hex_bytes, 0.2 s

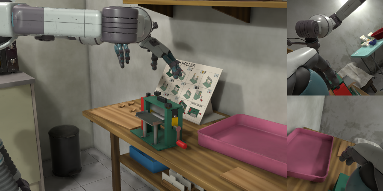R 95 338 1517, 24 96 14, 53 -1 -85, 119, tips 22 -32 141, 30 149 141, 6 150 142. L -111 342 1791, 14 85 -51, -21 52 83, 40, tips 22 -28 153, 30 -88 155, 6 -88 154. Camera 1433, 0 28 96, 100 1 0

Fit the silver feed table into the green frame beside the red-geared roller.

done
